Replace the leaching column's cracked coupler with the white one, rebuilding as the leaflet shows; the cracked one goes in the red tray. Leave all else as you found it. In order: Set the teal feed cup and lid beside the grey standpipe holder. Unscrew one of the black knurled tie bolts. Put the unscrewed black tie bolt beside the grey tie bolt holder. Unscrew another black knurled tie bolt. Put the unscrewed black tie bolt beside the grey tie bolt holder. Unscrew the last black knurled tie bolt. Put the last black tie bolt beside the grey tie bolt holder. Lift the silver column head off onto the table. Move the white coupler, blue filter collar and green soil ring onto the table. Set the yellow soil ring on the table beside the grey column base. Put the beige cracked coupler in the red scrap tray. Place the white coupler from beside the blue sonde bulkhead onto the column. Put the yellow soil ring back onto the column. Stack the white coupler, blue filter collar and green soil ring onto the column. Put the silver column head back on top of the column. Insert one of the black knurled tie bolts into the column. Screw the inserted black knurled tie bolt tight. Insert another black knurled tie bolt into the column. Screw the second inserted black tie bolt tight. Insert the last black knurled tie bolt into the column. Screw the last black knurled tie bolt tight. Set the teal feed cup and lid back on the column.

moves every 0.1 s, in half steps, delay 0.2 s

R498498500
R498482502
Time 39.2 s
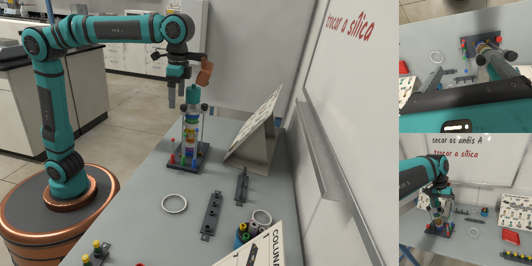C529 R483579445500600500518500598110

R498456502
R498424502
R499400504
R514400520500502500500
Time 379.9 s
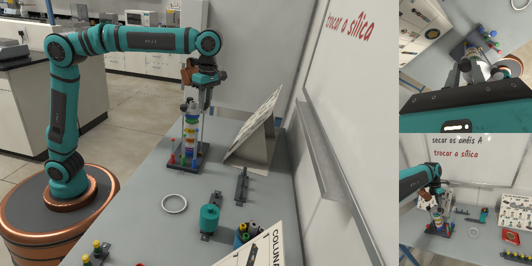C529 R509588460500600500426500433027

R497498501500630500500
R498498501500630500500
R498498500500630500500
R498498500500628500500
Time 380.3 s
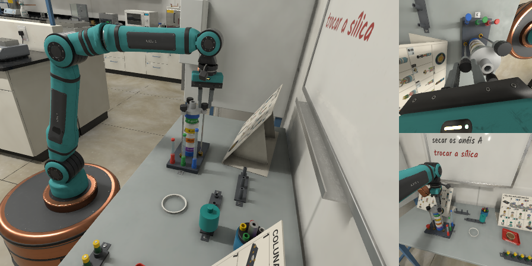C529 R509588460500600500400500508027

R496498501500628500500
R496498501500630500500
R496498501500630500500
R497498501500630500500
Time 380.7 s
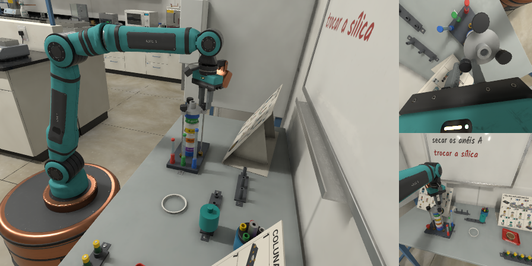C529 R509588459500600500436500577027

R496498500500628500500
R496498501500630500500
R496498502500630500500
R496498501500630500500
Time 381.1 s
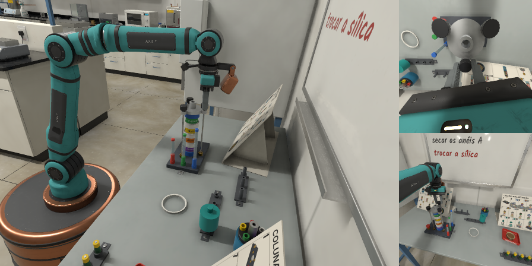C529 R509588459500600500512500599027

R496498502500628500500
R497498502500628500500
R496498502500630500500
R496498502500630500500
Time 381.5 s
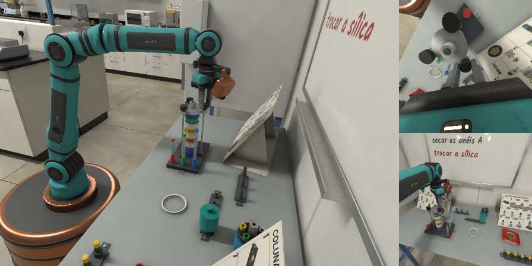C529 R509588459500600500580500560027

R497498503500630500500
R498498502500628500500
R498498502500630500500
R497498503500630500500
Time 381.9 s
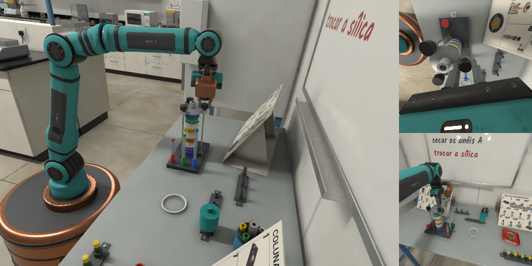C529 R509588459500600500599500483027

R497498504500630500500
R497498502500628500500
R499498502500622500500
R499498502500584500500
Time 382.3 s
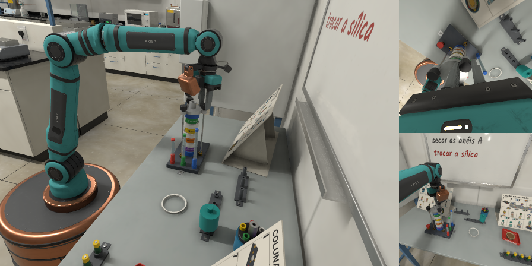C529 R509589459500600500556500417027

R497498501500542500500
hold
hold
hold
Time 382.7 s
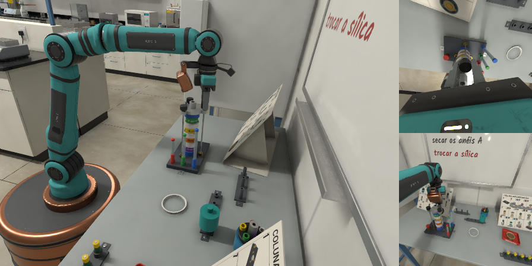C529 R509589459500600500512500401027

R498498502500498500510
R498498502500490500500
R498498502500454500500
R498498500500412500500
R498498500500382500500
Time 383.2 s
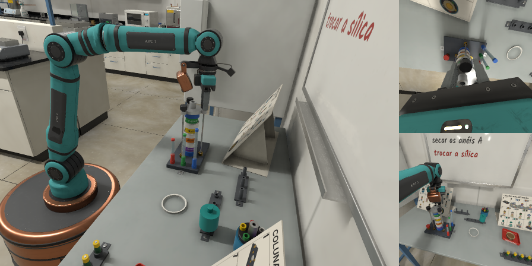C529 R509589460500600500514500401037

R498498499500372500500
R499498502500370500500
R499498501500370500500
R498498501500370500500
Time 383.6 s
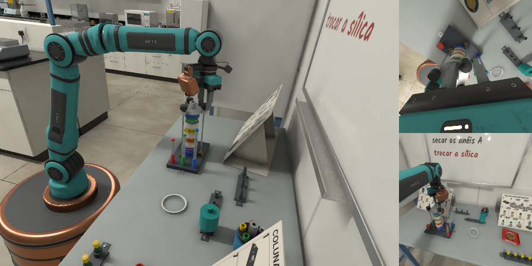C529 R509589459500600500569500428037

R498496501499370498500
R496496501500370498500
R496496500500372498500
R498498500500372500500
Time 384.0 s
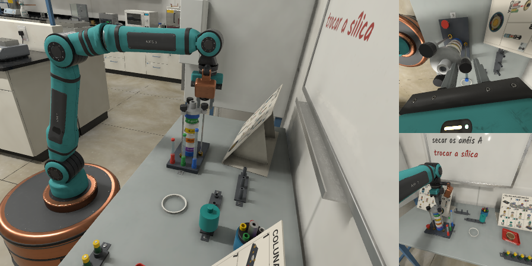C529 R509589460500600500600500500037

R498498499500372500500
R499498502500370500500
R496498501500370500500
R498498501500370500500
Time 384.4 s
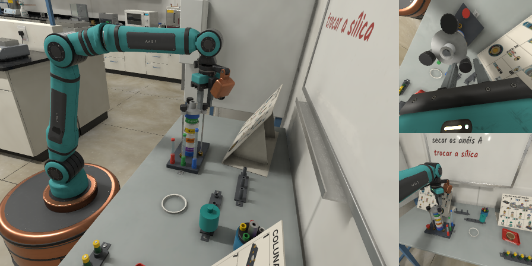C529 R509589459500600500569500572037

R498498501500370500500
R498498500500372500500
R498496500500372500500
R498496500500372500500
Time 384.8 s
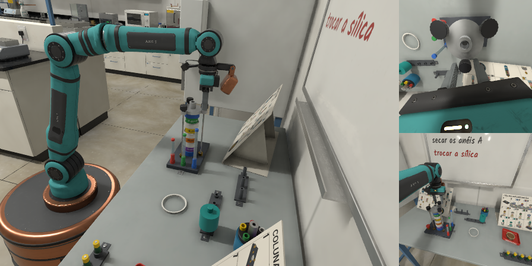C529 R509589460500600500495500600037

R498498499503370499500
R497498500502370501500
R497498500500370500500
R498496501500370500500
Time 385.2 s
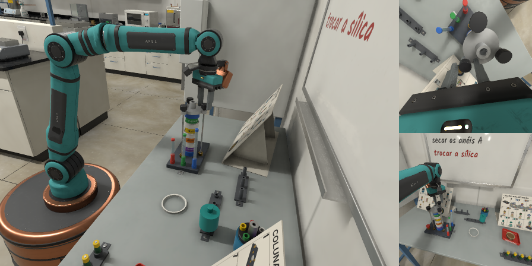C529 R509589460500600500425500566037

R498498501500370500500
R498498500500372500500
R498498500500372500500
R498496501500372500500
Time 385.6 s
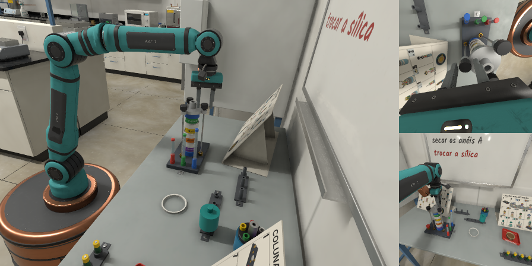C529 R509589460500600500400500490037

R497498501500378500500
R499498502500414500500
hold
hold
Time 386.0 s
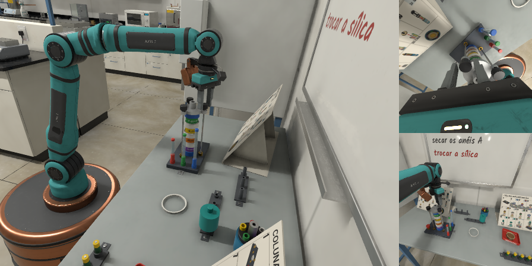C529 R509589460500600500437500422037

hold
hold
R497498499500502500482
R497498499500510500500
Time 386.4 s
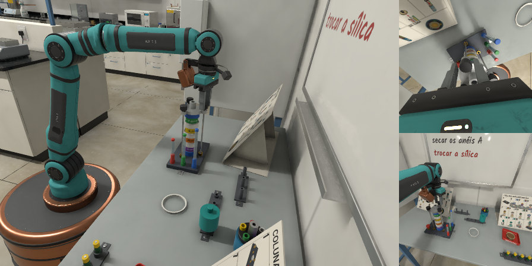C529 R509589460500600500453500412037

R497498499500546500500
R498498501500588500500
R498498501500618500500
R499498501500628500500
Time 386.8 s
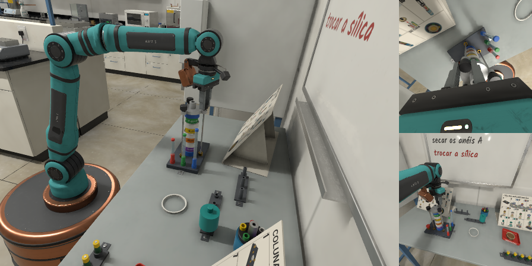C529 R509589459500600500439500421027

R497498500500630500490
R497498501500630500500
R498498501500630500500
R498498500500630500500
